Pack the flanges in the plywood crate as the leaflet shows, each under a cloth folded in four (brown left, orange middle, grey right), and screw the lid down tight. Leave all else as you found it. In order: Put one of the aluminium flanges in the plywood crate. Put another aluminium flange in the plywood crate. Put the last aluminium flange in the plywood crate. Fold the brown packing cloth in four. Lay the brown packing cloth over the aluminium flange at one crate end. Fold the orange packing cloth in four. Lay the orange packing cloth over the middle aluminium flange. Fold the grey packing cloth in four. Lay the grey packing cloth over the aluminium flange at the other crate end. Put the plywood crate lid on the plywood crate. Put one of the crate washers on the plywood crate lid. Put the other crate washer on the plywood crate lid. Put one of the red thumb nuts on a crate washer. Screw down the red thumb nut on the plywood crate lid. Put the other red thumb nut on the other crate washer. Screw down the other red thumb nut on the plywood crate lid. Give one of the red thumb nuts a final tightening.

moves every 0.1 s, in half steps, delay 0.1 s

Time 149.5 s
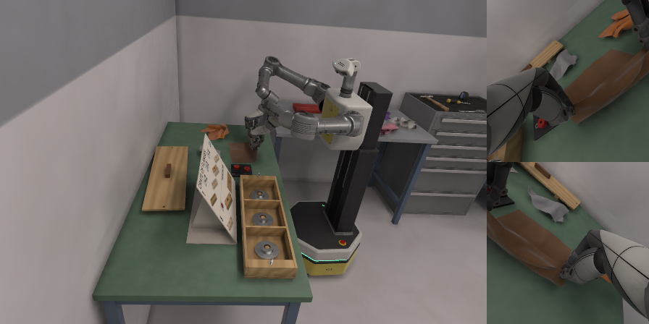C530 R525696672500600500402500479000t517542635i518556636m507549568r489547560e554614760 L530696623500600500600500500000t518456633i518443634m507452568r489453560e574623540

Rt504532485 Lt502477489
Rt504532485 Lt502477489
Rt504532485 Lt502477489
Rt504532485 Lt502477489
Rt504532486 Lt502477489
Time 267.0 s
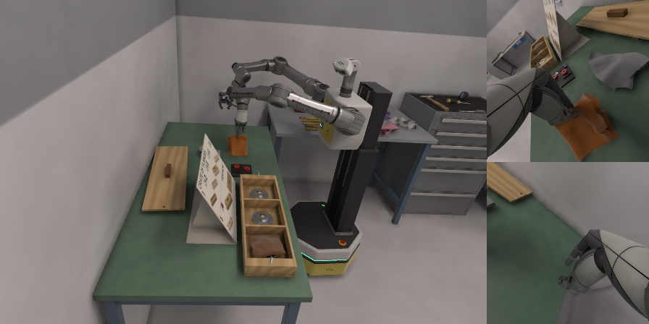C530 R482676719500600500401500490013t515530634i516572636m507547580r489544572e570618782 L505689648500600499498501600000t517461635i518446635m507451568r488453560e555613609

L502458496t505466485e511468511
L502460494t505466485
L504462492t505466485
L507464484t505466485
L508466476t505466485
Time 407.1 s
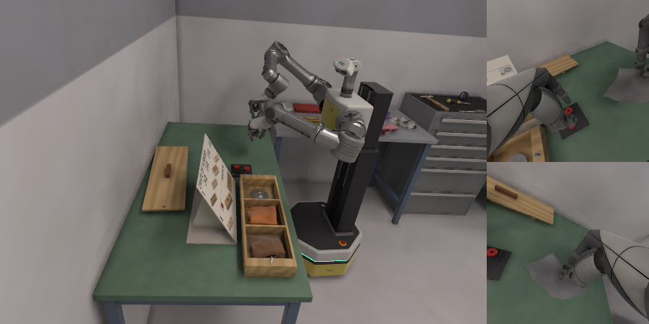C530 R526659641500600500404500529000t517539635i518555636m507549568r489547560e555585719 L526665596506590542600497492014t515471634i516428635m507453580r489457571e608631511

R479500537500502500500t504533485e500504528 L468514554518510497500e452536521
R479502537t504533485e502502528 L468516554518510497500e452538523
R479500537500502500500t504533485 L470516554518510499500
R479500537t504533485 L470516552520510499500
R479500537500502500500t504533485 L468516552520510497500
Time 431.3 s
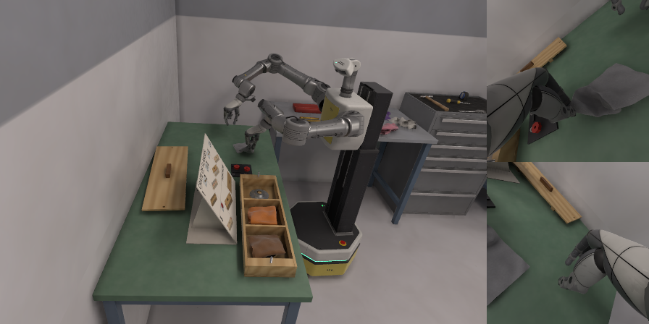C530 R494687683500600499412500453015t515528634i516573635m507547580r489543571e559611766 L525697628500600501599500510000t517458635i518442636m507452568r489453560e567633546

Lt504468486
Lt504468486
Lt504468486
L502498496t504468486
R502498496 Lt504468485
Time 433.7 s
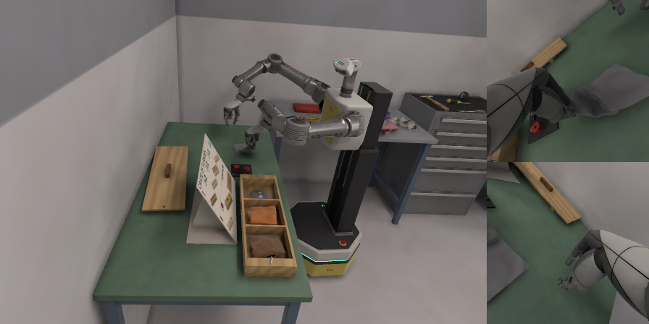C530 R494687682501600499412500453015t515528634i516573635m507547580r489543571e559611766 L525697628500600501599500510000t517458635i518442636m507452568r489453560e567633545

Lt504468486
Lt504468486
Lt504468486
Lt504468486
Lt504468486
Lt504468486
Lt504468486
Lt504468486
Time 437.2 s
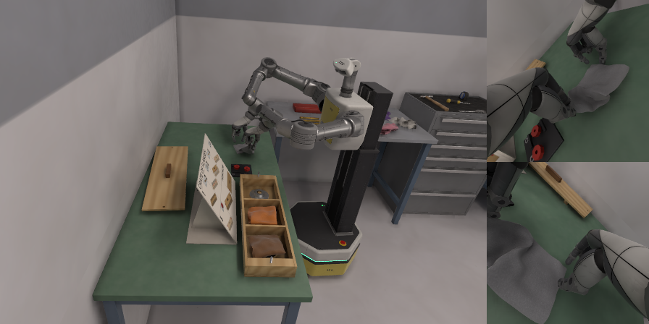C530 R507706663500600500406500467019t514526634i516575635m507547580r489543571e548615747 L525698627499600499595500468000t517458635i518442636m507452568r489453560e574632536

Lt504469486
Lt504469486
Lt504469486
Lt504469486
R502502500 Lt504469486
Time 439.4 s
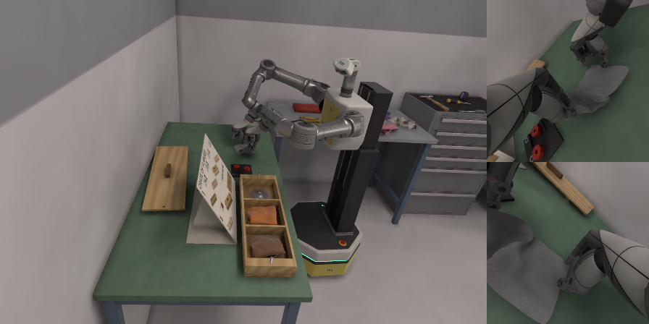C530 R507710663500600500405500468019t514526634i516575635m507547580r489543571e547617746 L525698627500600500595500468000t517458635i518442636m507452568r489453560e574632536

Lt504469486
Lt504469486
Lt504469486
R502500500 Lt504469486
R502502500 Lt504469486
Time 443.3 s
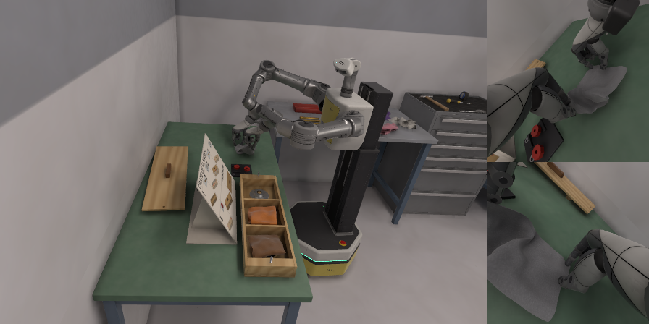C530 R508712663500600500405500467011t515531634i516570636m507547580r489543571e546619746 L525697627499600500595500468000t517457635i518442636m507452568r489453560e574632536

Rt501505500i501494500 Lt504469486
Rt501505500i501494500 Lt504469486
Rt501505500i500494500 Lt504469486
Rt501505500i501494500 Lt504469486
Rt501505500i501494500 Lt504469486
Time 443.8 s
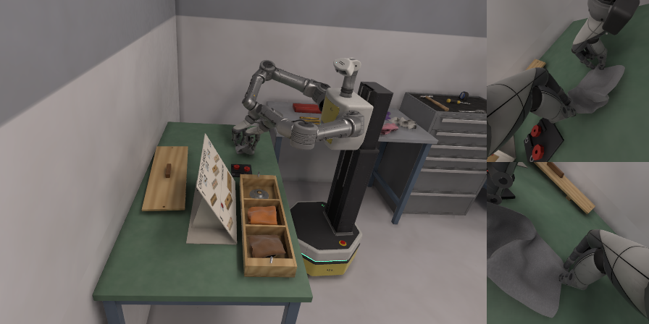C530 R508712663500600500405500467002t516537635i517563636m507547580r489543571e546619746 L525697627499600500595500468000t517457635i518442636m507452568r489453560e574632536

Rt501506500i501494500 Lt504469486
Rt501506499i501493499 Lt504469486
Rt501507499i501492498 Lt504469486
Rt501508498i501491498 Lt504469486
Rt502518494i503481493m500500498r500501498 Lt504469486
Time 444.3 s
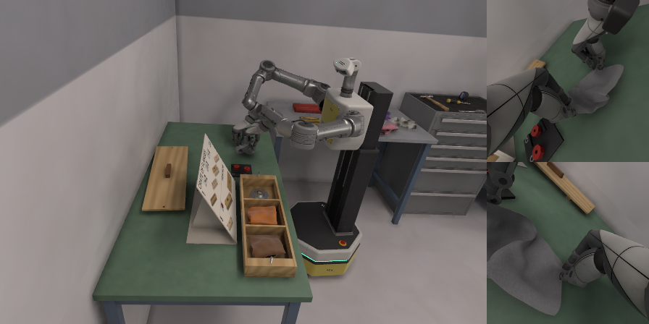C530 R508712663500600500405500467000t517539635i518559636m507547580r489543571e546619746 L525697627499600500595500468000t517457635i518442636m507452568r489453560e574632536

Rt503528488i505471487m500500496r500500497 Lt504469486
R502506500t504532486i506469485r500500497 Lt504469486
Rt504531486m500500497r500500497 Lt504469486
Rt504531487m500500497r500500497 Lt504469486
R504506502t504531487m500500497r500500497 Lt504469486
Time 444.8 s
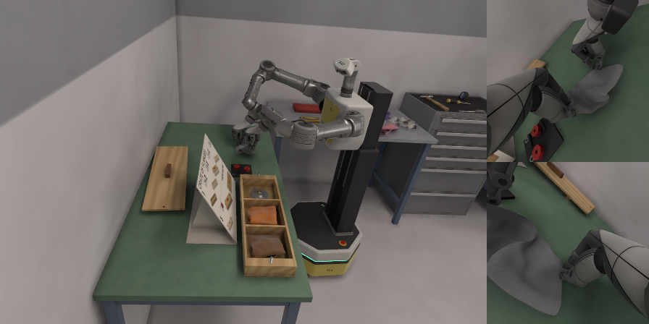C530 R507712662500600500405499467000t517541635i518557636m507547575r489544567e546619746 L525697627499600500595500468000t517457635i518442636m507452568r489453560e574632536

Rt504531487m500500497r500500497 Lt504469486
Rt504531486m500500497r500501497 Lt504469486
Rt504531486m500500497r500501497 Lt504469486
Rt504531486m500500497r500501497 Lt504469486
Rt504531486m500501497r500501498 Lt504469486
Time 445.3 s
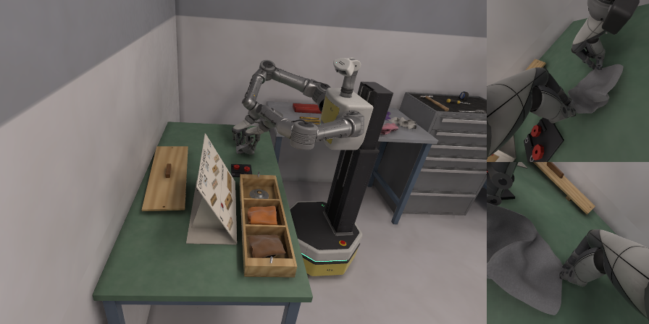C530 R508712662499600500405499467000t517541635i518557636m507548570r489545562e546619746 L525697627499600500595500468000t517457635i518442636m507452568r489453560e574632536

Rt504531486 Lt504469486
Rt504531486r500502499 Lt504469486
Rt504531486 Lt504469486
Rt504531486 Lt504469486
Rt504531486 Lt504469486
Rt504531486 Lt504469486
Rt504531486 Lt504469486
Rt504531486 Lt504469486
R502498500t504531486 Lt504469486
R502500500t504531486 Lt504469486
Rt504531486 Lt504469486
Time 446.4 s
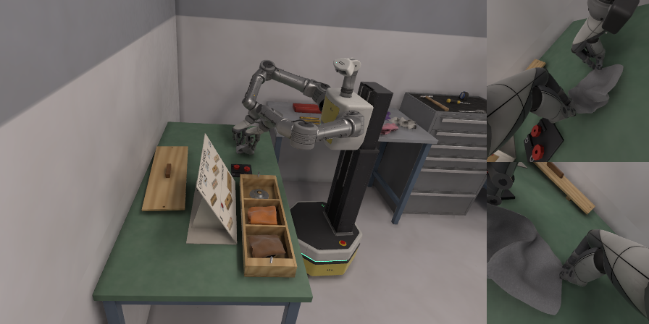C530 R507711662500600500405500467000t517541635i518557636m507549568r489547560e546619746 L525698627500600500595500468000t517457635i518442636m507452568r489453560e574632536

R504496500t504531486 Lt504469486
R504488500t504531486 Lt504469486
R502480500t504531486 Lt504469486
R502476500t504531486 Lt504469486
R502476498500498500500t504531486 Lt504469486
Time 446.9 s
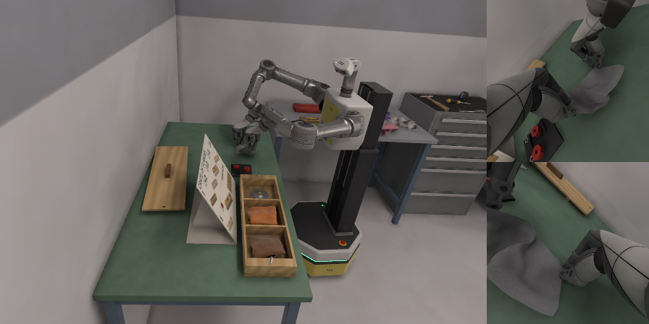C530 R508709662500600500405500468000t517541635i518557636m507549568r489547560e547617747 L525697627500600500595500468000t517457635i518442636m507452568r489453560e574632536

R502476498t504531486 Lt504469486
R502480498t504531486 Lt504469486
R502484500t504531486 Lt504469486
R502486500t504531486 Lt504469486
R502490500t504531486 Lt504469486
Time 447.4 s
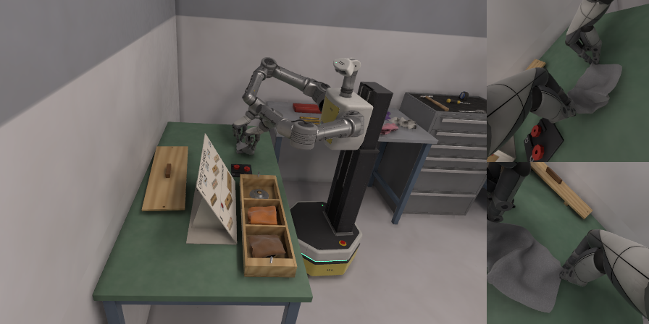C530 R508704662500600500406500467000t517541635i518557636m507549568r489547560e548614747 L525697627500600500595500468000t517457635i518442636m507452568r489453560e574632536

R502494500t504531486 Lt504469486
Rt504531486 Lt504469486
Rt504531486 Lt504469486
Rt504531486 Lt504469486
Rt504531486 Lt504469486
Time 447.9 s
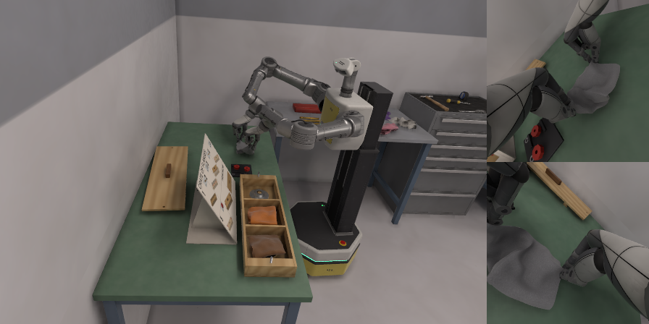C530 R508703662500600500406500467000t517541635i518557636m507549568r489547560e548614747 L525698627500600500595500468000t517457635i518442636m507452568r489453560e574632536

Rt504531486 Lt504469486
Rt504531486 Lt504469486
Rt504531486 Lt504469486
Rt504531486 Lt504469486
Rt504531486 Lt504469486
Rt504531486 Lt504469486
Rt504531486 Lt504469486
Rt504531486 Lt504469486
Rt504531486 Lt504469486
Rt504531486 Lt504469486
Rt504531486 Lt504469486
Rt504531486 Lt504469486
Rt504531486 Lt504469486
Rt504531486 Lt504469486
Rt504531486 Lt504469486
Rt504531486 Lt504469486
Rt504531486 Lt504469486
Rt504531486 Lt504469486
Rt504531486 Lt504469486
Rt504531486 Lt504469486
Rt504531486 Lt504469486
Rt504531486 Lt504469486
Rt504531486 Lt504469486
Rt504531486 Lt504469486
Rt504531486 Lt504469486
Rt504531486 Lt504469486
Rt504531486 Lt504469486
R502492502t504531486 L498492500t504469486
R500484504500502500500t504531486 L494484498500498500500t504469486
R496476506t504531486 L492474497500496500500t504469486
R495470508500502500500t504531486 L488468497500494500500t504469486
R493462510500502500500t504531486 L482462495500492500500t504469486
R491456511t504531486 L478456494500490500500t504469486
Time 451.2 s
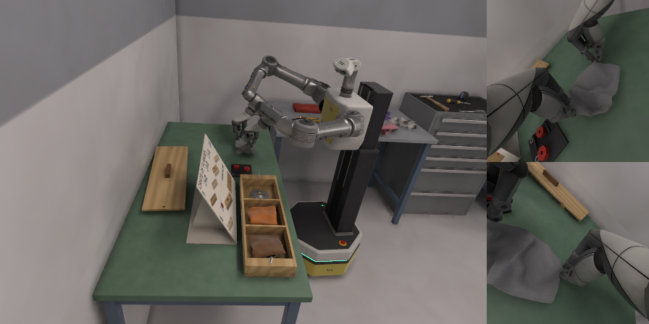C530 R506698663500600500405500468000t517541635i518557636m507549568r489547560e550610750 L522692626500600500596500471000t517457635i518442636m507452568r489453560e574629537

R489452513500502500500t504531486 L478452494500490500500t504469486
R487452513500504500500t504531486 L476452494500490500500t504469486
R487454511t504531486 L474452494500492500500t504469486
R485456509500504500500t504531486 L474454494500492500500t504469486
R483456507t504531486e508482499 L472454494500492500500t504469486
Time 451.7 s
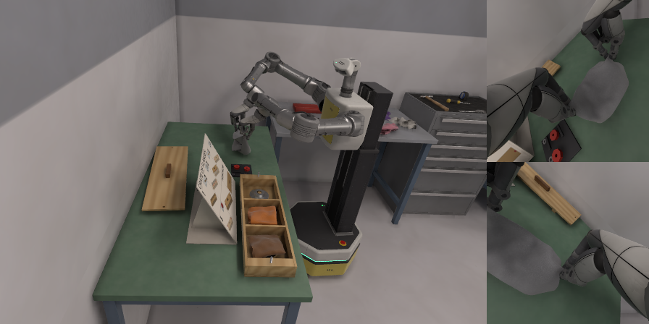C530 R503686667500600500404500471000t517541635i518557636m507549568r489547560e554605753 L515680625500600500598500480000t517457635i518442636m507452568r489453560e574623539

R484454505500502500500t504531486 L471456492500492500500t504469486
R482454505500502500500t504531486 L471456492500492500500t504469486
R482456505500504500500t504531486 L470456494500492502500t504469486
R480456505t504531486 L470458494500492502500t504469486
R480454505500502500500t504531486 L470456494500492502500t504469486
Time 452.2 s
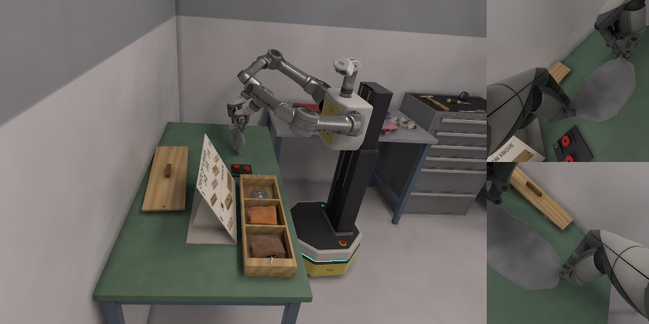C530 R497674668500600500404500473000t517541635i518557636m507549568r489547560e556601753 L507668623500600500599500487000t517457635i518442636m507452568r489453560e573618542

R480454505500502500500t504531486 L470456494500494500500t504469486
R480456503500504500500t504531486 L470458494500494500500t504469486
R480458503t504531486 L468458494500492502500t504469486
R478458500t504531486 L468460496500494502500t504469486
R480462501t504531486 L470466498500496502500t504469486
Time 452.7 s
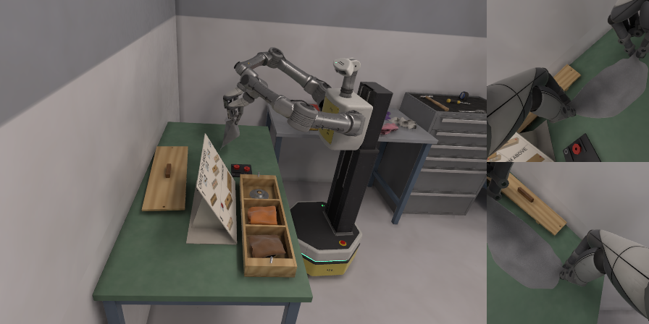C530 R491662669501600500403501475000t517541635i518557636m507549568r489547560e556599752 L498657621500600500600500494000t517457635i518442636m507452568r489453560e571614547

R484470501t504531486 L476472496498496500500t504469486
R488478501t504531486 L482480497t504469486
R492484499t504531486 L488484499500498502500t504469486
R496490500t504531486 Lt504469486
Rt504531486 L500496498t504469486
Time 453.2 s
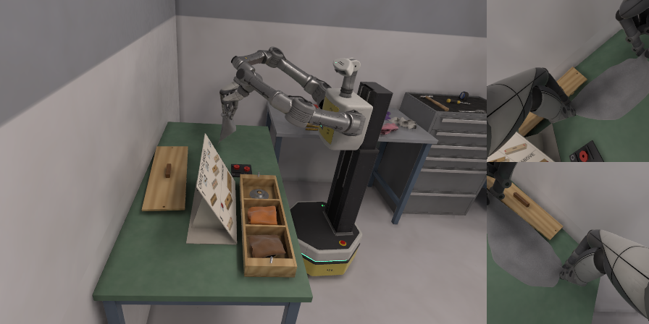C530 R487656669501600500403500475000t517541635i518557636m507549568r489547560e556598751 L492651621500600500600500496000t517457635i518442636m507452568r489453560e569612550

Rt504531486 Lt504469486
Rt504531486 Lt504469486
Rt504531486 Lt504469486
Rt504531486 Lt504469486
Rt504531486 Lt504469486
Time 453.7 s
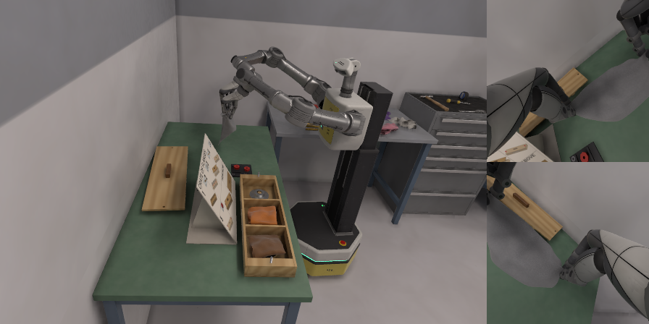C530 R486656669500600500403500475000t517541635i518557636m507549568r489547560e556598751 L492651620500600500600500496000t517457635i518442636m507452568r489453560e569612550

R504498498t504531486 Lt504469486
Rt504531486 Lt504469486
Rt504531486 Lt504469486
R502498500t504531486 Lt504469486
Rt504531486 Lt504469486
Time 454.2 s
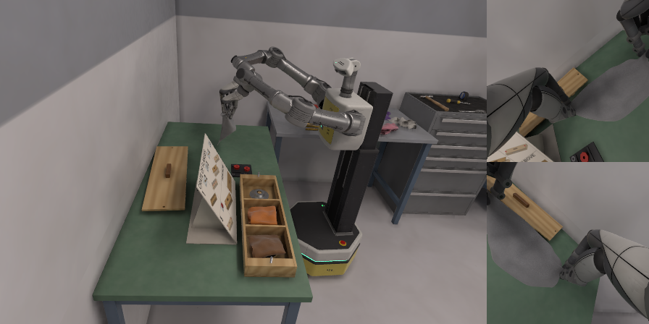C530 R487656669500600500403500475000t517541635i518557636m507549568r489547560e556598751 L492651620500600500600500496000t517457635i518442636m507452568r489453560e569612550

Rt504531486 Lt504469486
Rt504531486 Lt504469486
Rt504531486 Lt504469486
Rt504531486 Lt504469486
Rt504531486 Lt504469486
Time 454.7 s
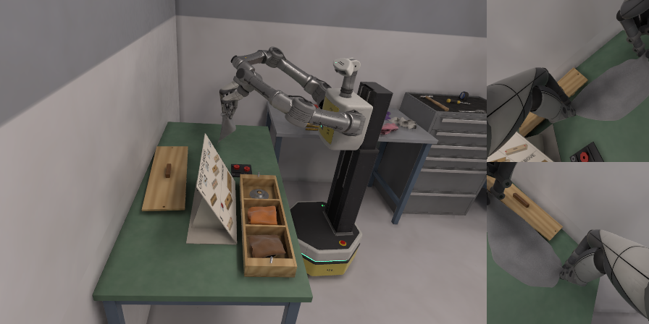C530 R487656669500600500403500475000t517541635i518557636m507549568r489547560e556598751 L492651620500600500600500496000t517457635i518442636m507452568r489453560e569612550

Rt504531486 Lt504469486
Rt504531486 Lt504469486
Rt504531486 Lt504469486
Rt504531486 Lt504469486
Rt504531486 Lt504469486
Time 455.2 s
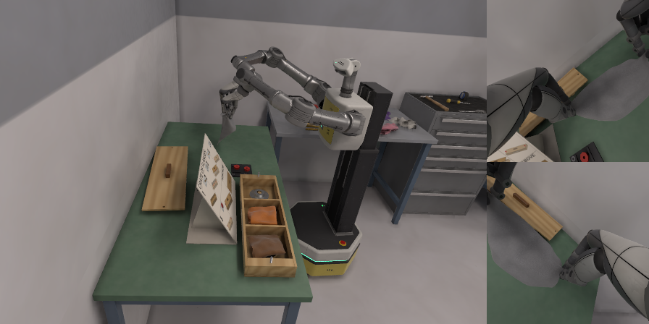C530 R487656669500600500403500475000t517541635i518557636m507549568r489547560e556598751 L492651620500600500600500496000t517457635i518442636m507452568r489453560e569612550

Rt504531486 Lt504469486
Rt504531486 Lt504469486
Rt504531486 Lt504469486
Rt504531486 Lt504469486
Rt504531486 Lt504469486
Rt504531486 Lt504469486
Rt504531486 Lt504469486
Rt504531486 Lt504469486
Rt504531486 Lt504469486
Rt504531486 Lt504469486
Rt504531486 Lt504469486
Rt504531486 Lt504469486
Rt504531486 Lt504469486
Rt504531486 Lt504469486
Rt504531486 Lt504469486
Rt504531486 Lt504469486
R502488502t504531486 L502486498t504469486
R502470504t504531486 L502468496t504469486
R523428508t504531486e518470503 L524430498t504469486
R562378509t504531486e539444513 L562380505t504469486
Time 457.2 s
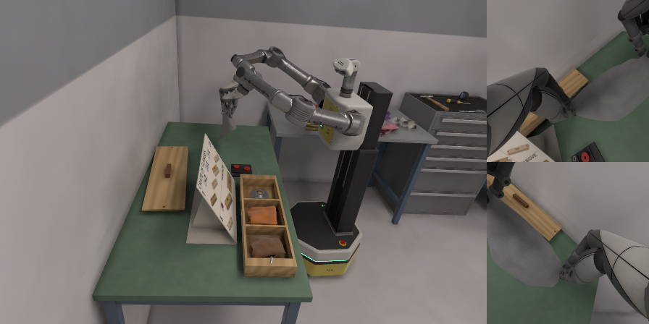C530 R487652670501600500403501476000t517541635i518557636m507549568r489547560e558595751 L492647620500600500600500496000t517457635i518443636m507452568r489453560e571609550

R540430505t504531486 L540430503500500500500t504469486
R456578495t504531486 L456576495t504469486
R436610491t504531486 L436610493t504469486
R516488501t504531486 L516488501t504469486
R556438506t504531486 L556440506t504469486
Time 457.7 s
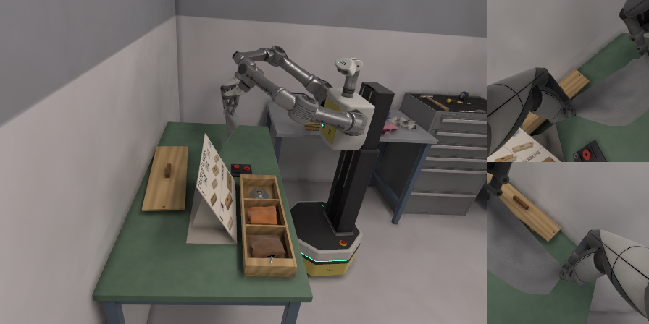C530 R485653670502600500403502476000t517541635i518557636m507549568r489547560e559595752 L490648620502600500600498496000t517457635i518443636m507452568r489453560e571608550

R498538500t504531486e477526484 L498538500t504469486
R440610494t504531486 L442610492t504469486
R456570495t504531486 L456570493t504469486
R504502500t504531486 L502502498t504469486
R530472504t504531486 L530474502t504469486
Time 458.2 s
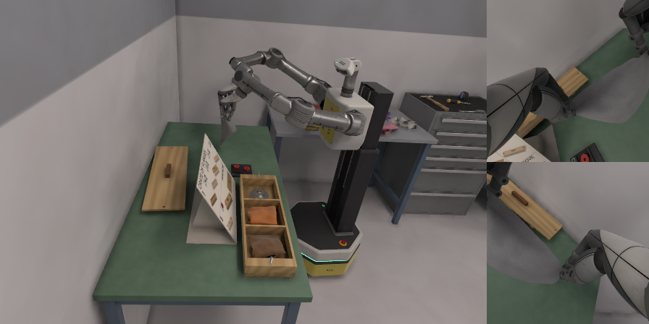C530 R483659669502600500403502475000t517541635i518557636m507549568r489547560e556598751 L488654619501600500600499496000t517457635i518443636m507452568r489453560e569613550

Rt504531486 Lt504469486
Rt504531486 Lt504469486
Rt504531486 L492506499t504469486
R494506500t504531486 Lt504469486
Rt504531486 Lt504469486
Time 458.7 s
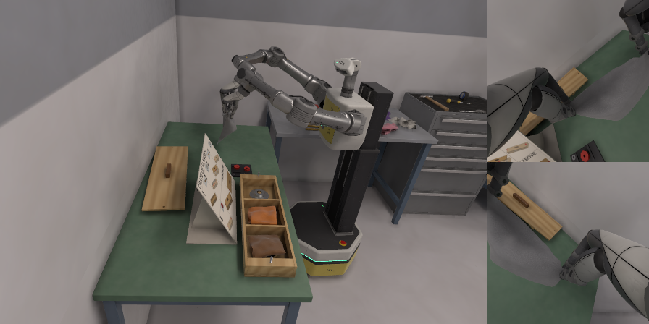C530 R486656670501600500403500475000t517541635i518557636m507549568r489547560e556598751 L491652620500600500600500496000t517457635i518443636m507452568r489453560e569612549

Rt504531486 Lt504469486
Rt504531486 Lt504469486
Rt504531486 Lt504469486
Rt504531486 Lt504469486
Rt504531486 Lt504469486
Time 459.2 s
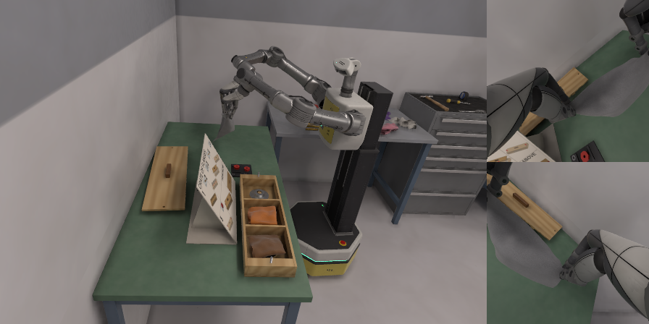C530 R487656670500600500403500475000t517541635i518557636m507549568r489547560e556598751 L492651620500600500600500496000t517457635i518443636m507452568r489453560e569612549

Rt504531486 Lt504469486
Rt504531486 Lt504469486
Rt504531486 Lt504469486
Rt504531486 Lt504469486
Rt504531486 Lt504469486
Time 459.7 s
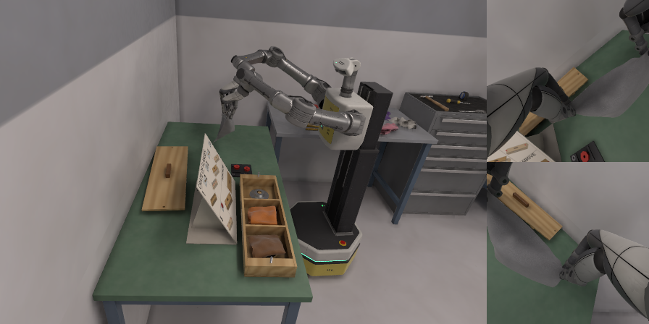C530 R487656670500600500403500475000t517541635i518557636m507549568r489547560e556598751 L492651620500600500600500496000t517457635i518443636m507452568r489453560e570612549

Rt504531486 Lt504469486
Rt504531486 Lt504469486
Rt504531486 Lt504469486
Rt504531486 Lt504469486
Rt504531486 Lt504469486
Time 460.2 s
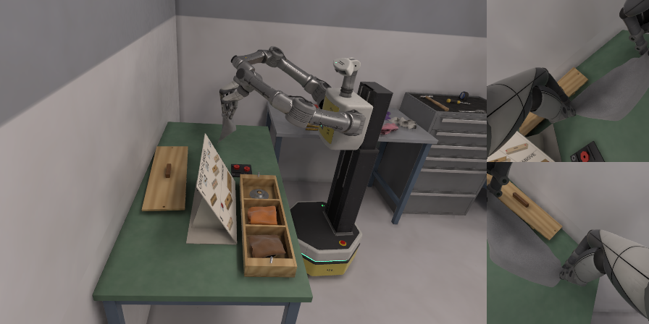C530 R487656670500600500403500475000t517541635i518557636m507549568r489547560e556598751 L492651620500600500600500496000t517457635i518443636m507452568r489453560e569612549

Rt504531486 Lt504469486
Rt504531486 Lt504469486
Rt504531486 Lt504469486
Rt504531486 Lt504469486
Rt504531486 Lt504469486
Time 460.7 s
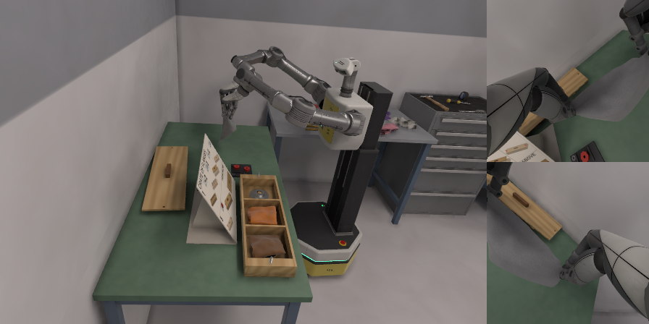C530 R487656670500600500403500475000t517541635i518557636m507549568r489547560e556598751 L492651620500600500600500496000t517457635i518443636m507452568r489453560e569612549

Rt504531486 Lt504469486
Rt504531486 Lt504469486
Rt504531486 Lt504469486
Rt504531486 Lt504469486
Rt504531486 Lt504469486
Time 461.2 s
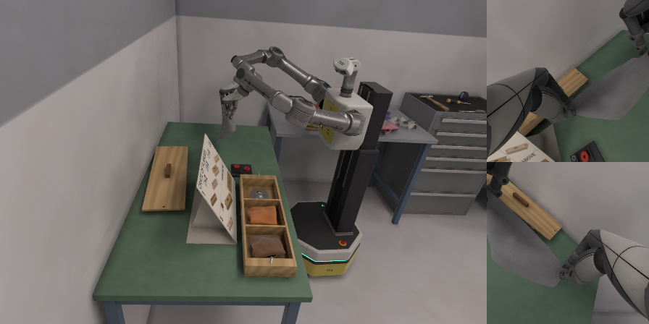C530 R487656670500600500403500475000t517541635i518557636m507549568r489547560e556598751 L492651620500600500600500496000t517457635i518443636m507452568r489453560e569612549

Rt504531486 Lt504469486
Rt503525490i505475489 Lt504469486
Rt502519493i503481492 Lt504469486
Rt502515495i503484494 Lt504469486
Rt501513496i501487495 Lt504469486
